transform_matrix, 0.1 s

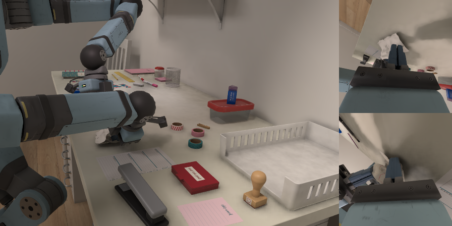R 532 160 16, -57 40 -72, 59 -42 -69, 0. L 456 180 63, 26 -24 -93, 24 95 -18, 1. Camera 905 -485 341, -31 90 -32, 94 34 6
right matrix: 0.574 0.590 -0.567 0.532 0.819 -0.416 0.396 0.160 -0.002 -0.692 -0.722 0.016; gripper: 0.000
left matrix: -0.935 0.239 0.263 0.456 0.176 0.954 -0.243 0.180 -0.309 -0.181 -0.934 0.063; gripper: 0.001

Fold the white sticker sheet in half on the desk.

right matrix: 0.577 0.593 -0.562 0.532 0.817 -0.421 0.394 0.160 -0.003 -0.686 -0.728 0.007
left matrix: -0.936 0.238 0.261 0.457 0.174 0.954 -0.244 0.181 -0.307 -0.183 -0.934 0.062; gripper: 0.000
